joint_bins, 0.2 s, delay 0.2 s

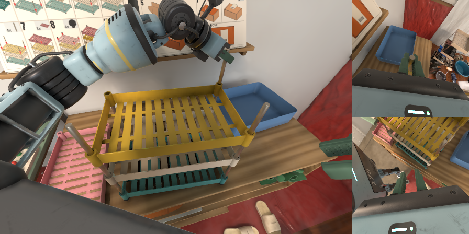R joints 99 48 -29 138 -65 96 20, 298 -147 458, 15 55 -82, 96 -27 0, 24. L joints 107 23 -68 85 -102 55 8, 634 -19 425, 49 -66 -56, -80 -59 0, 11. Torso joints 455. Base. Head 15 46. Camera 162 21 622, 67 18 -72, 26 -97 0

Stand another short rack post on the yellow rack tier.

128 128 128 128 128 128 128 55 127 128 128 129 127 127 128 0 128 128 128 128 128 128
